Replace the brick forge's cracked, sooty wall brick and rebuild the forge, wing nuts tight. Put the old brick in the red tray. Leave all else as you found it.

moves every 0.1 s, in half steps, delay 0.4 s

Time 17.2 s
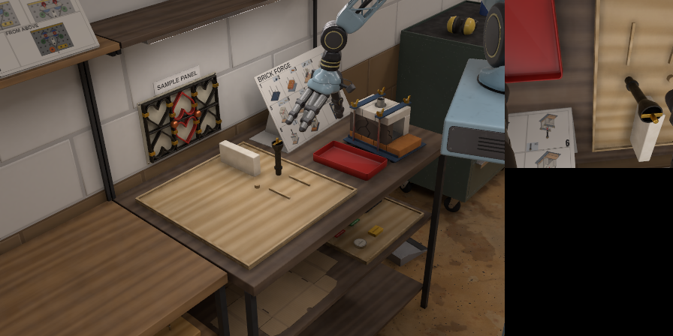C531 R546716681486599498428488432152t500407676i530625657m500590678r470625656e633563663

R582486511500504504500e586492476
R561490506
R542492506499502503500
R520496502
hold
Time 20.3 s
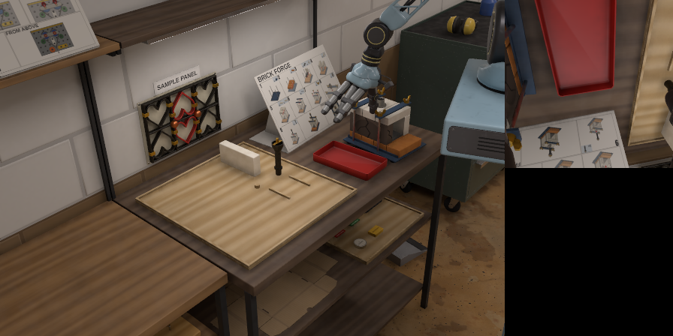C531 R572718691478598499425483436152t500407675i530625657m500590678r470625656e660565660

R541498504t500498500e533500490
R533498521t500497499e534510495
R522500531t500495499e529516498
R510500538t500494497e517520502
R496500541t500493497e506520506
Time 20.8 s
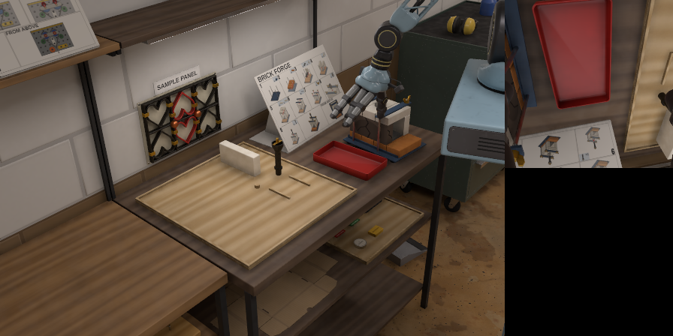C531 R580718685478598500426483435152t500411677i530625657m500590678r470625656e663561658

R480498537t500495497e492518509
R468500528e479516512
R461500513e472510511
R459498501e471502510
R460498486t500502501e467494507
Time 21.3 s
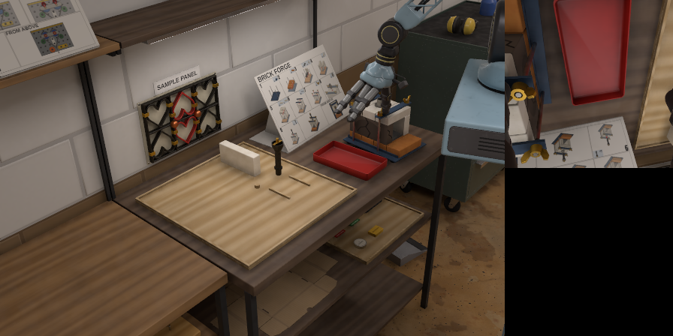C531 R582718694478598499425482437152t500406675i530625657m500590678r470625656e669566659

R466498473t500504502e470488503
R481498463
R500500456t500506503
R518500460t500506503
R532500468t500506503
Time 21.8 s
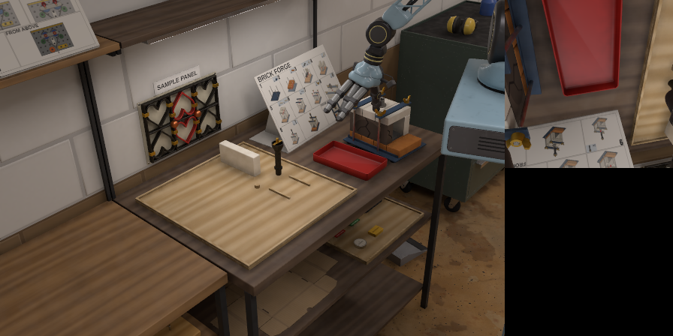C531 R574718694478598499425483436152t500402673i530625657m500590678r470625656e663567661

R541500483
R542498501
R536498519t500499499e540510493
R524500530t500497498e533518497
R512500537t500494497e520522502
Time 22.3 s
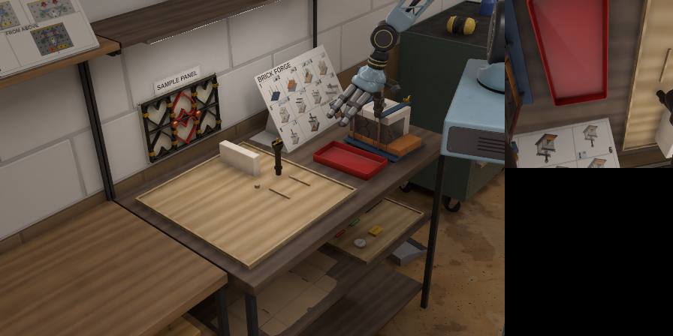C531 R577718685478598500426483435152t500410677i530625657m500590678r470625656e661561659

R500500539t500492497e510522506
R481498539t500492497
R468500532
R462500517
R460498502
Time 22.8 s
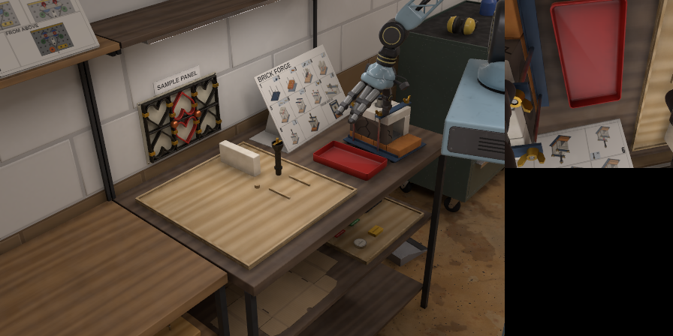C531 R584717690478598499425482437152t500411677i530625657m500590678r470625656e669563658

R459498489
R464500477t500503501
R477500465t500504502e479486500
R496498456t500505503e488482495
R515498457t500505503e500478491
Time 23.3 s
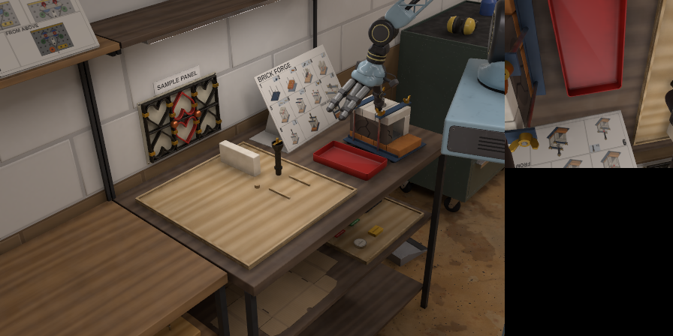C531 R576717695478598499425483436152t500403674i530625657m500590678r470625656e665567660

R529500465t500505502e515482489
R540500482t500504501e528490489
R545500498e535496489
R537500513t500499499e535506494
R527500526t500496499e530514497
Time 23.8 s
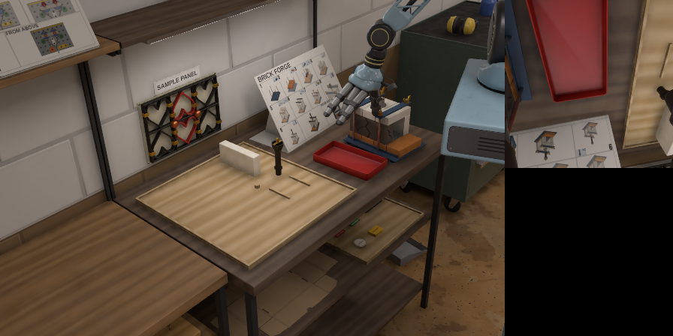C531 R574717686478598500426483435152t500407676i530625657m500590678r470625656e660562659

R514500536t500494498e522520501
R502500540t500493497
R486498540t500494497
R471500535t500495497
R463500519t500496498
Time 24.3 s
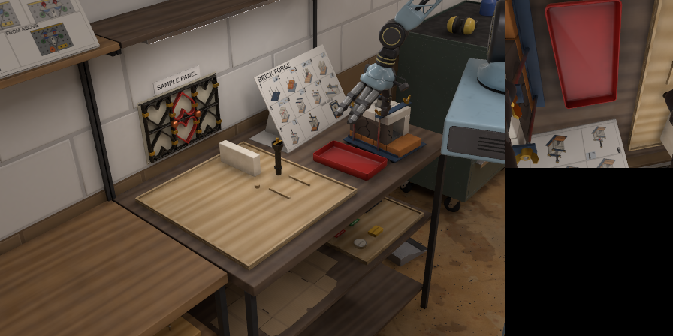C531 R583717688478598499425482436152t500412678i530625657m500590678r470625656e668562657

R460498507
R459498493t500501501
R463498480e471494505
R476500466t500505503e479488500
R491500457t500506503
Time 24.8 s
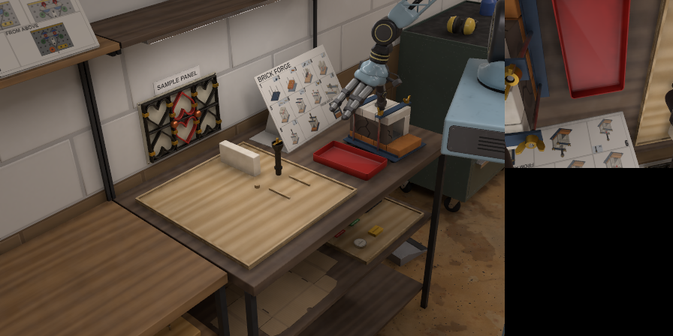C531 R579717696478598499425482437152t500403674i530625657m500590678r470625656e667566659

R510500457t500507503
R525500463t500507503
R538500478
R544500493
R538498510t500499500
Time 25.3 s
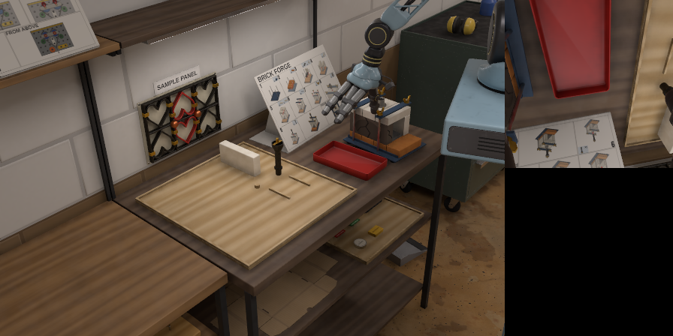C531 R573717689478598500426483435152t500404675i530625657m500590678r470625656e660563660

R530498524t500497499e536514495
R518500536t500495498e530522499
R507500540t500493497e514522504
R488500539t500493497e498520508
R473500534t500494497e490518510
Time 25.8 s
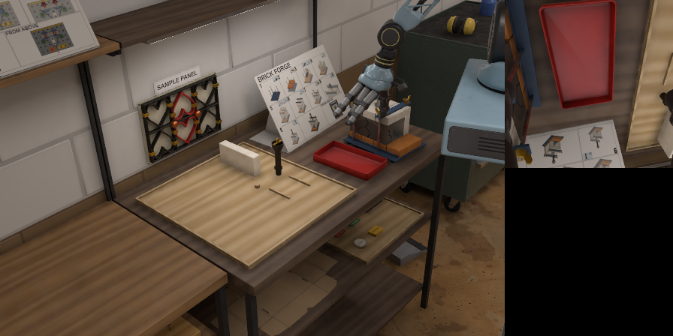C531 R582717686478597499426483435152t500413678i530625657m500590678r470625656e665560657

R469498522t500496498e483514510
R475500509t500499499
R486498503t500501501
Rt500502501
hold
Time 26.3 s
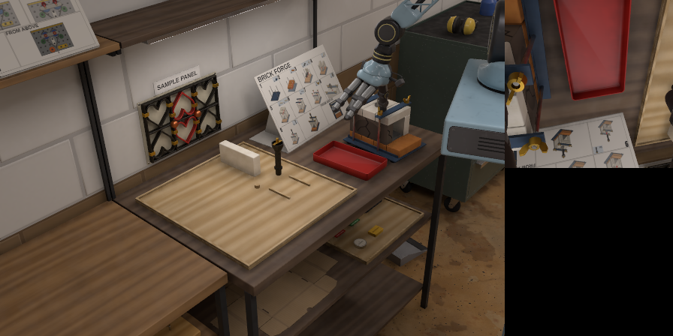C531 R581717695478598499425482436152t500406675i530625657m500590678r470625656e668566659

hold
hold
hold
hold
R500484500
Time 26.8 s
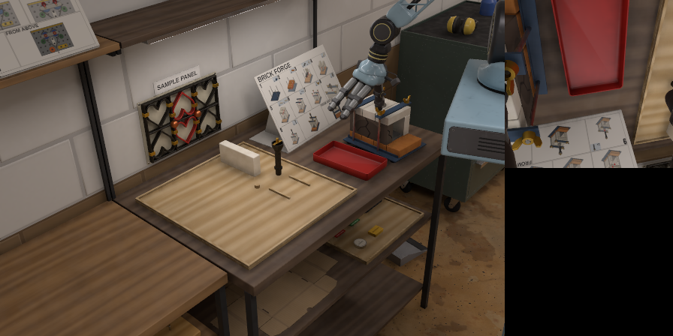C531 R578717696478598499425483436152t500407676i530625657m500590678r470625656e666566659

R497468502
R485464513
R468470528
R450484545e474520515
R444500551e465538523
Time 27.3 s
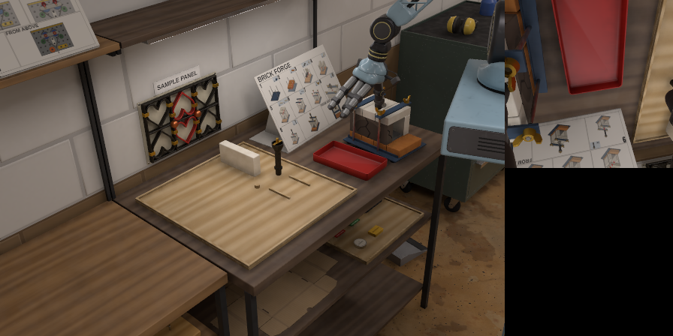C531 R578714696478598500425483436152t500407676i530625657m500590678r470625656e666566659

R458522540e466540522
R474534524e473536518
R489538509e484528512
R497532502e491522508
R502520499
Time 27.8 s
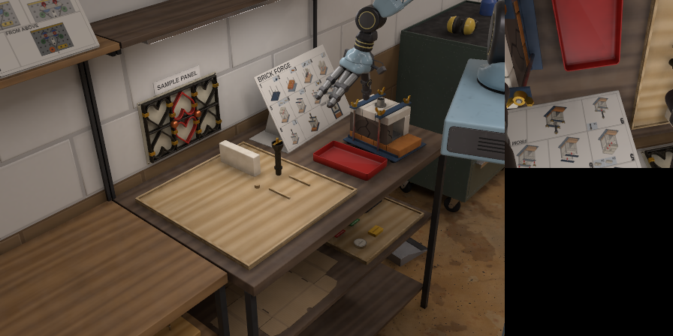C531 R567710706478598499425483436152t500407676i530625657m500590678r470625656e661568661

hold
hold
hold
R500500512
R501500527
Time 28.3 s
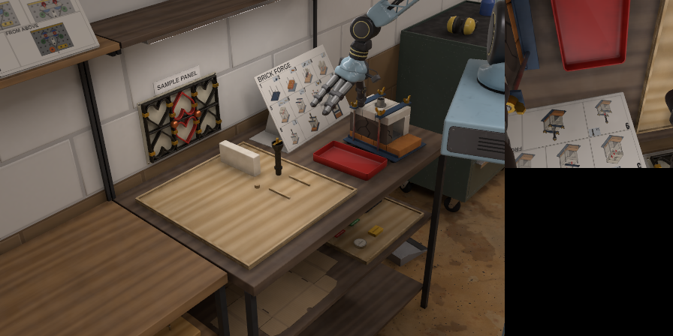C531 R565718708478598499425483436152t500407676i530625657m500590678r470625656e657576664

R498498533
R492500534
R478498531
R467498523
R459500509
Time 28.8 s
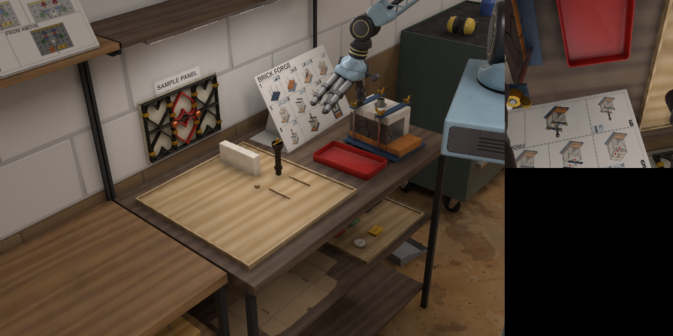C531 R565718712478598499425483436152t500407676i530625657m500590678r470625656e657577665

R459500496
R461498481e479500503
R469498469t500503501
R488500459
R505500456t500504502
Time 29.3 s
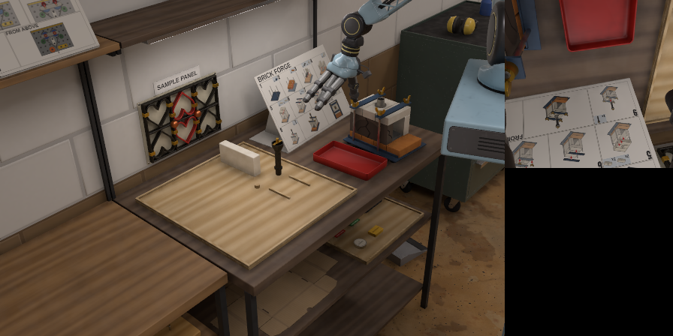C531 R558718717478598499425483436152t500405675i530625657m500590678r470625656e650581667

R524500461
R537498472
R541500488
R542498506
R534500520t500497499e531512498
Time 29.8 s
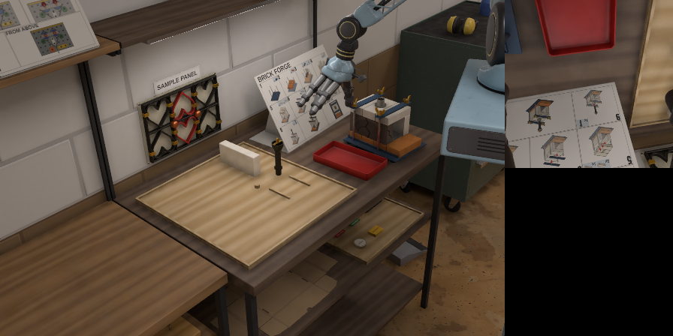C531 R555718709478598500426483435152t500408676i530625657m500590678r470625656e648577666

R523500533t500496498e523520500
R508500539t500494497
R495498540t500494497
R479498535t500494497
R469498527
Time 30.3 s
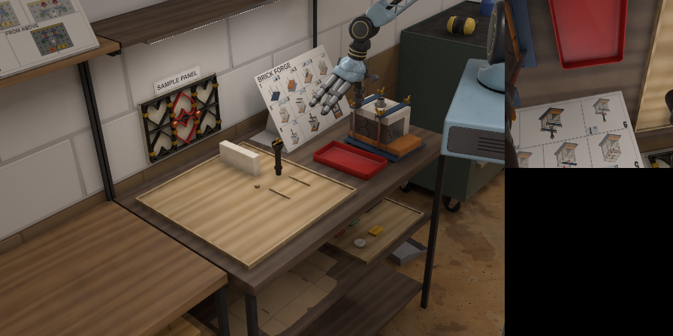C531 R564718709478598499425483436152t500412678i530625657m500590678r470625656e656575664

R462498515
R459498501
R460500486t500502501
R465500474t500504502e480494502
R481500463t500505503e495488499
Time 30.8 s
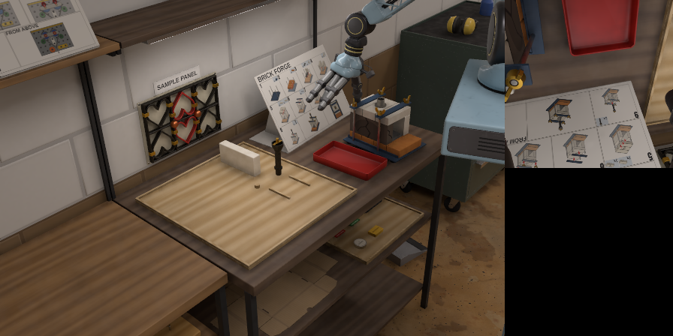C531 R561718717478598499425483437152t500404674i530625657m500590678r470625656e654580666

R499500454t500506503
R517498458t500506503
R532498468t500505502
R542498485
R542500501
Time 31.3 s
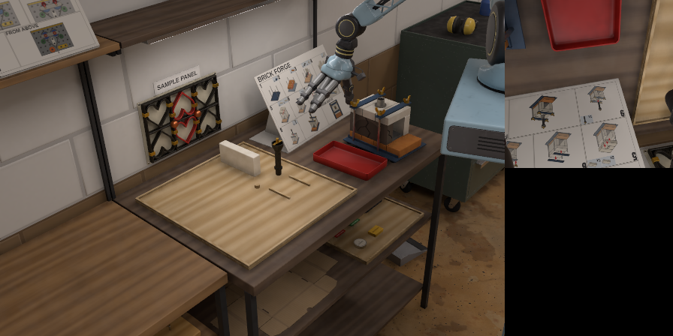C531 R554718712478598500425483436152t500404674i530625657m500590678r470625656e648579667

R535500517t500498500
R526500529t500497499
R512498537t500495498e511520503
R498498540t500495497e501526506
R482500538t500494497
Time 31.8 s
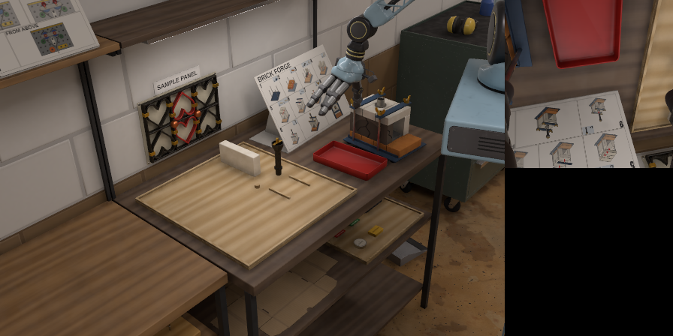C531 R563718707478597499426483435152t500412678i530625657m500590678r470625656e654574665

R469500531t500495498
R462498517
R457498502
R460498486t500502501
R464498477t500504502
